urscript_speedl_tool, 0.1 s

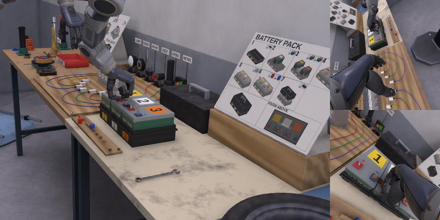R -137 432 1340, 0 100 0, 83 0 56, 3, tips 17 34 107, 18 60 109, 7 43 74, -10 40 66, -21 39 59. L -394 283 1646, -19 97 18, -69 -26 67, 85, tips 15 3 124, 21 -97 125, 4 -97 125, -12 -98 122, -27 -94 107. Base. Camera 534, 2 32 95, 100 -6 0

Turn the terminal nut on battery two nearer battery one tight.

speedl(in_tool([0.000, 0.000, 0.000, 0.00, 0.00, 0.00]), a=5) # right
rq_move(255) # right
set_thumb([0.009, 0.081, -0.048]) # right
set_index([0.017, -0.076, -0.053]) # right
set_middle([0.000, -0.003, -0.022]) # right
set_ring([0.000, 0.005, -0.021]) # right
set_little([-0.003, 0.000, -0.018]) # right
speedl(in_tool([0.000, 0.000, 0.000, 0.00, 0.00, 0.00]), a=5) # left
rq_move(29) # left
set_thumb([0.000, 0.000, 0.000]) # left
set_index([0.000, 0.000, 0.000]) # left
set_middle([0.000, 0.000, 0.000]) # left
set_ring([0.000, 0.000, 0.000]) # left
set_little([0.000, 0.000, 0.000]) # left
set_base([0.000, 0.000, 0.00])
